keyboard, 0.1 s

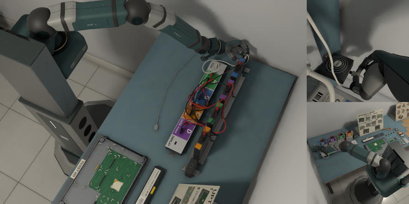R 322 1343 871, 72 47 -51, 58 0 82, 1, tips 19 34 107, 19 57 108, 7 45 65. Base. Camera 1431, -7 89 45, 100 7 0

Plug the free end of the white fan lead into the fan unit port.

> x1
